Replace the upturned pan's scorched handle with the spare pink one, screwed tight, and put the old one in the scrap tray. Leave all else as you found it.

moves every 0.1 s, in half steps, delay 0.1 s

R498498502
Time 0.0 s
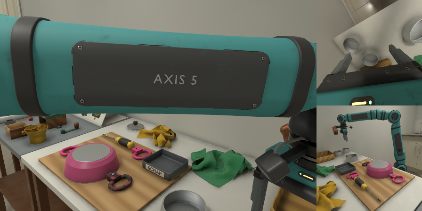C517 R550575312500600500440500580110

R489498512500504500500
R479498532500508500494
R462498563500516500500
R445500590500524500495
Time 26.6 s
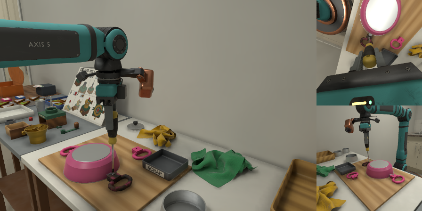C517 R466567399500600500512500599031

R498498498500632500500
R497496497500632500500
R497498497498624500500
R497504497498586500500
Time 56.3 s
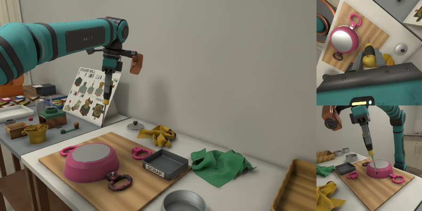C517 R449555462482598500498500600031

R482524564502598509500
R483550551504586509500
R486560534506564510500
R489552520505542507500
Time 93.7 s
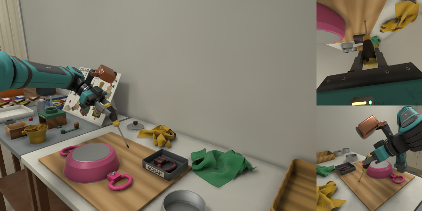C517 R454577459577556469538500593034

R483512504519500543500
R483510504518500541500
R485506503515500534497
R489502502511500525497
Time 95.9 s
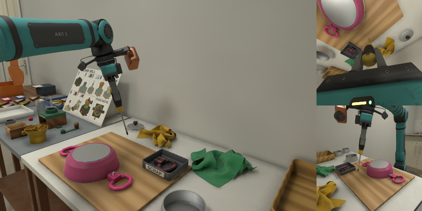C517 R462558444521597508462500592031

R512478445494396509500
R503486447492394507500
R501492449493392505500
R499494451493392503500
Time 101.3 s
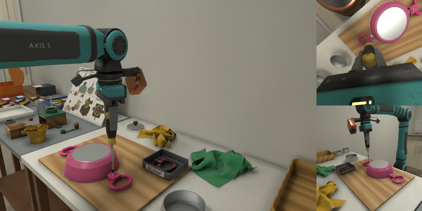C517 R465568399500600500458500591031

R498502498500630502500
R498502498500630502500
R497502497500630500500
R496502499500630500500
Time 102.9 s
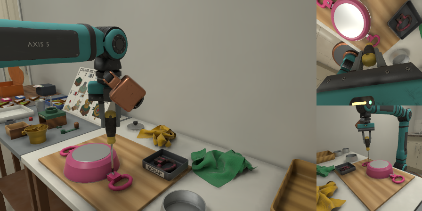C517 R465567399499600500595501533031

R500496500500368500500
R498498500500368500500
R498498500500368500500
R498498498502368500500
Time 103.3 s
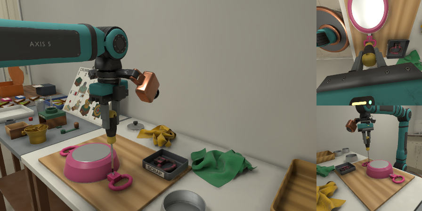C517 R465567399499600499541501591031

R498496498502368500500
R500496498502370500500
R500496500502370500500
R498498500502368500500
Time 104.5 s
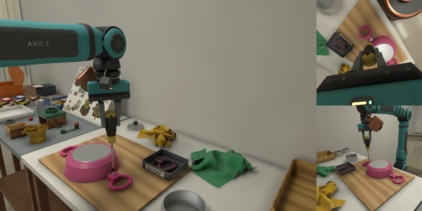C517 R465567399501600500411500455031

R498498498500370500500
R499498496498368500500
R499498496498376500500
R498504498500414500500
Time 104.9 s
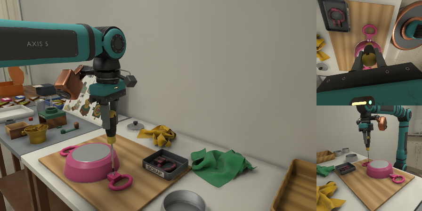C517 R465567399501600500472500404031

R498508498500458500500
R498508498
hold
hold
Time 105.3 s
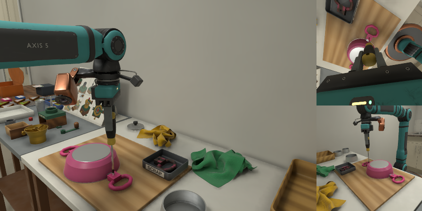C517 R465568399501600500500500400031

R498502500500546500500
R500502500500592500500
R500502500500626500500
R500502498500634500500
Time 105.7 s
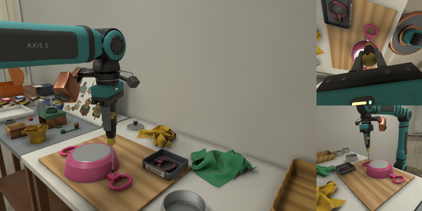C517 R465568399501600500467500406031

R500502498500636500500
R498502498500636500500
R498502498500636500500
R498502498500636500500
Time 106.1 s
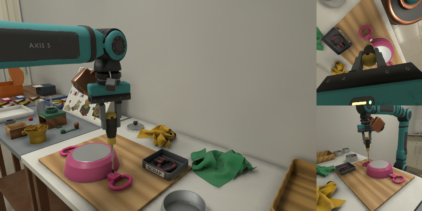C517 R465568399500600499408500460031

R498502498500636500500
R498502498500636500500
R498502498500636500500
R499502496500636500500
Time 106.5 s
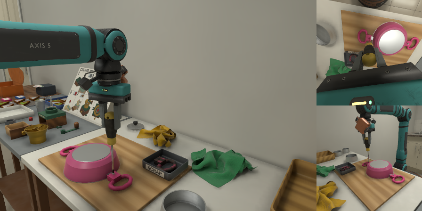C517 R465568399500600499409500541031

R498502498500636500500
R498502498500636500500
R498502498498636500500
R498502498500636500500
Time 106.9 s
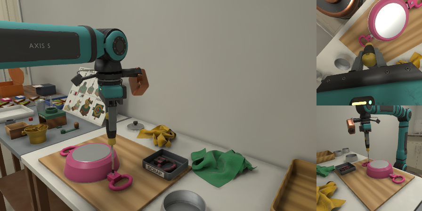C517 R465568399500600500469500595031

R498502498500636500500
R498502498500630500500
R498502498500604500500
R498502498500574500500
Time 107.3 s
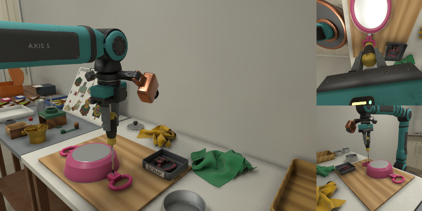C517 R465568399500600501548500588031

R498502498500554500500
R498502500500548500500
R498502500500546502500
R498502500500548500500
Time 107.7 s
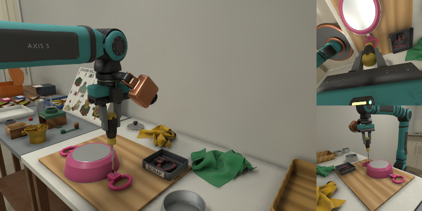C517 R465568399500600501575500566031

R498502498500572500500
R497502497500602500500
R497502497500626500500
R498502500500628502500
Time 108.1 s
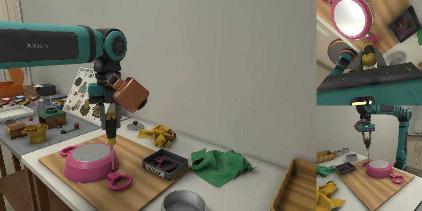C517 R465568399500600501597500524031

R498496500500588502500
R498490500500530502500
R498488500500462500500
R498490498500410500500
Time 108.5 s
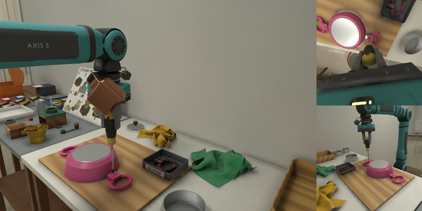C517 R465568399500600501598500480031

R500496498500380500500
R500498498500370500500
R500496498500370500500
R498496498502370498500
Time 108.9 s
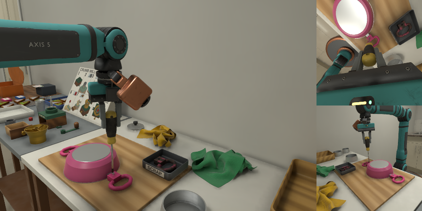C517 R465567399499600500587501549031

R498496498502368498500
R498498500502368500500
R498498500500368500500
R500498500500370500500
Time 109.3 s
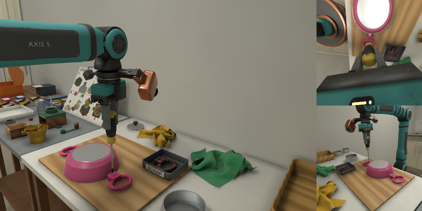C517 R465567399499600500524500597031

R498496498502368500500
R498496498502368500500
R498496498502368500500
R498498500500370500500
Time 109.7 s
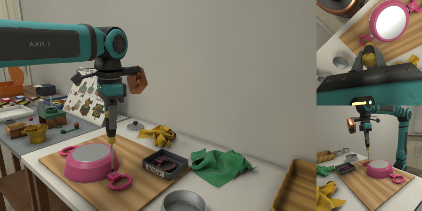C517 R465567399500600499445500584031

R498498500500368500500
R498498500500368500500
R498496498500368500500
R498496498500370500500
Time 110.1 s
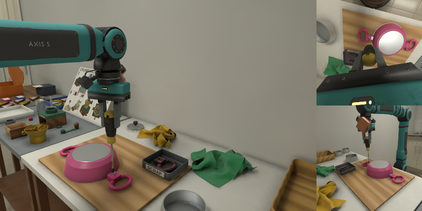C517 R465567399500600499401501517031

R498498498500368502500
R498498498500368502500
R499498496500368500500
R499496496500370500500
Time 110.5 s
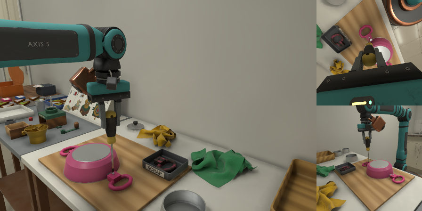C517 R465567399500600500420500439031

R499496496500368500500
R498498498498374500500
R498504498500410500500
R498510498500454500500
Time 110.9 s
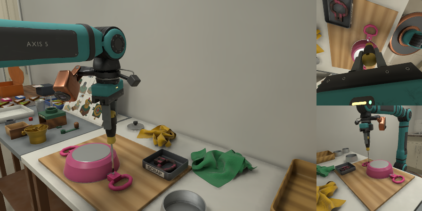C517 R465567399501600500487500401031

R498510498500486500500
hold
hold
R500504500
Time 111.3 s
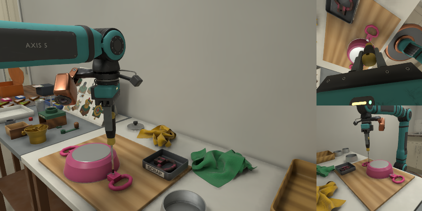C517 R465568399501600500500500400031

hold
R500504500500506500500
R498504500500542500500
R498504500500588500500
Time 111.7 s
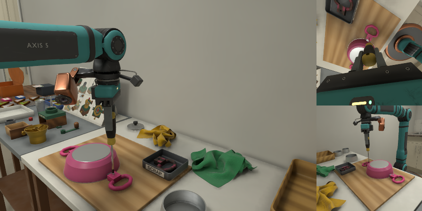C517 R465568399501600500498500400031

R498504500500620500500
R500502498500632500500
R500502498502634500500
R500502498502636500500
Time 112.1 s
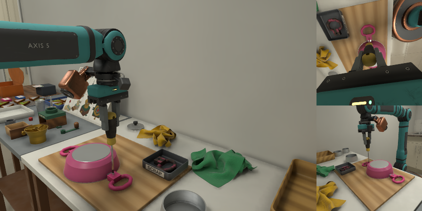C517 R465568399501600499433500425031

R498502498500636500500
R498502498500636500500
R498502498500636500500
R498502498500636500500
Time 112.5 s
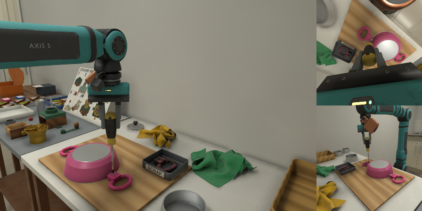C517 R465568399500600499400500499031

R498502498500636500500
R498502498500636500500
R498502498500636500500
R498502498500636500500
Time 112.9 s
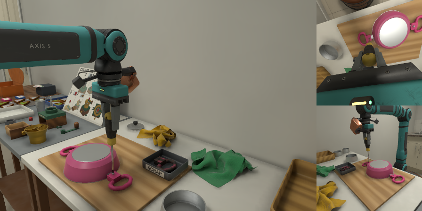C517 R465568399500600500432500574031

R498502498500636500500
R498502498500634500500
R498502498500634502500
R498502498500636502500
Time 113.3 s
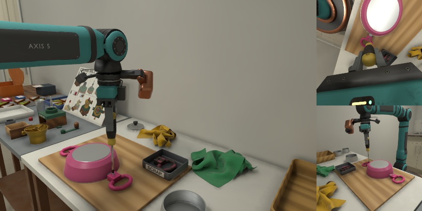C517 R465568399500600501508499600031

R498502498500636502500
R496502499498636500500
R496502499498636500500
R496502499500636502500
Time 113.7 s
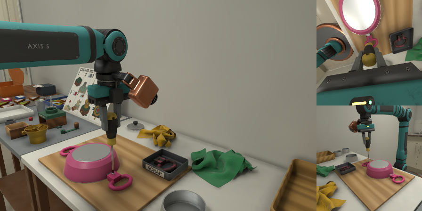C517 R465568399500600501579500561031

R498502498500636502500
R498502498500628502500
R498496500500586502500
R498490500500530502500
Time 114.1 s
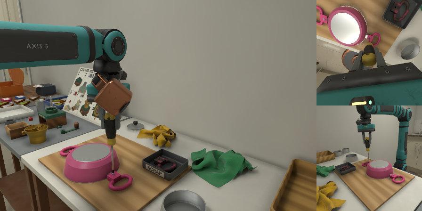C517 R465568399500600501599500485031

R498488500500462500500
R498490498500410500500
R498494498500380500500
R500496498500370500500
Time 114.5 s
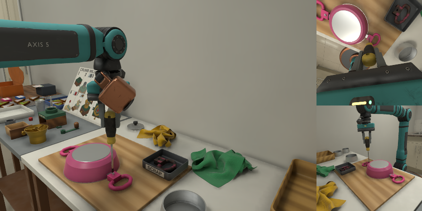C517 R465567399500600500599500511031

R500498498500370500500
R500498498502370498500
R498498498502370498500
R498496500502368500500
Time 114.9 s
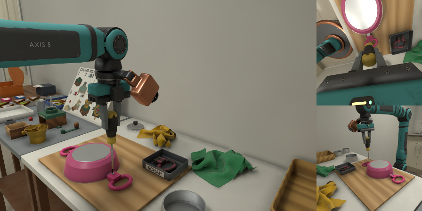C517 R465567399499600500561500579031

R498496500500368500500
R500498500500368500500
R498498498502368500500
R498496498502368500500
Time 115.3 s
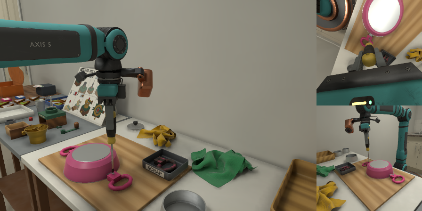C517 R465567399499600499483501599031

R498496498502368500500
R498496500500368500500
R498498500500370500500
R498498500500370500500
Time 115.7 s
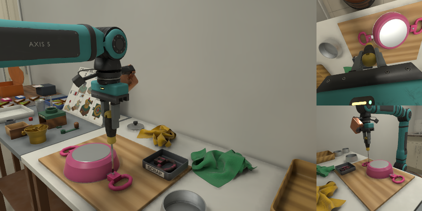C517 R465567399500600499416500555031

R498498498500368500500
R498496498500368502500
R498496498500368502500
R498498498500368502500
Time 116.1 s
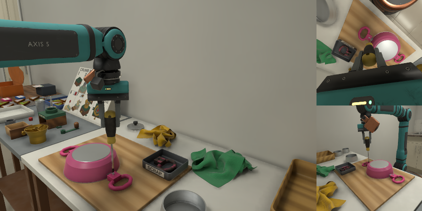C517 R465567399501600499403500476031

R499498496500368500500
R499498496500368500500
R498496498500370500500
R498498498500374500500
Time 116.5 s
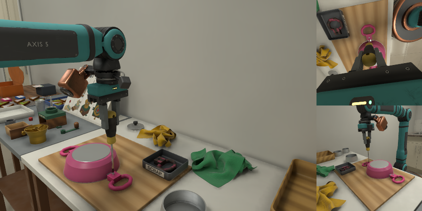C517 R465567399501600500451500413031

R498504498500410500500
R498510498500452500500
hold
R498504500500498500500
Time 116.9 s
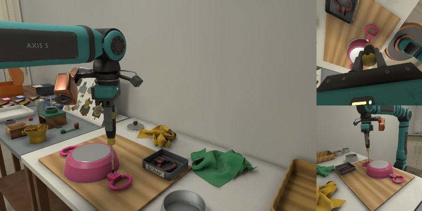C517 R465568399501600500499500400031

hold
hold
R500504500500548500500
R500504500500594500500
R500504500500628500500
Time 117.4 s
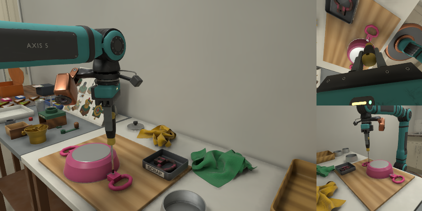C517 R465568399501600500494500400031

R500502498502632500500
R498502498502634500500
R498502498502636500500
R498502498500636500500
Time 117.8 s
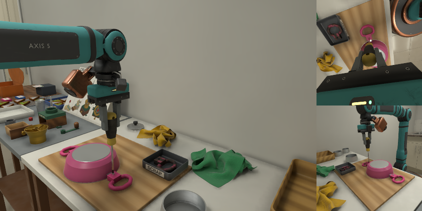C517 R465569399500600499424500435031

R500502498500636500500
R500502498500634500500
R498502498500630500500
R498502498500604498500
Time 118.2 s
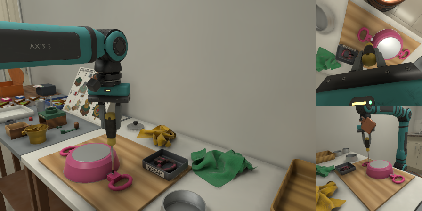C517 R465569399499600499401499512031

R498502498500576500500
R498502498500554500500
R498502498500546500500
R498502498498544500500
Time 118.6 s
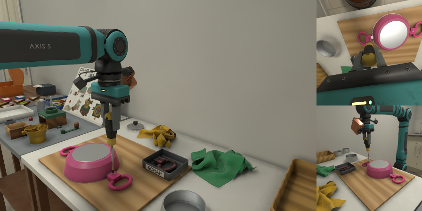C517 R465569399499600500421500561031

R498502498498548500500
R498502498498572500500
R498502498500602500500
R498502498500626500500
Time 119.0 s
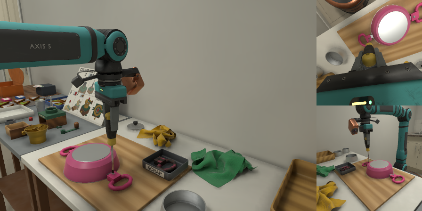C517 R465569399499600500444500583031

R498502498500634500500
R498502498498636500500
R498502498498636500500
R498502498500636500500
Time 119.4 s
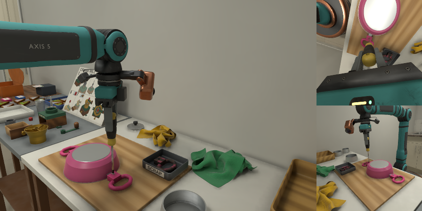C517 R465569399499600501519500598031

R497502497500634500500
R497502497500634500500
R498502500500632502500
R498502500500608502500
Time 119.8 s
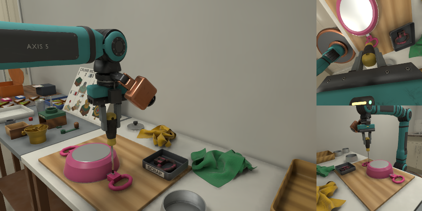C517 R465569399500600501585499552031

R498502500500578502500
R498502500500554502500
R498502500500546502500
R498502500500544502500
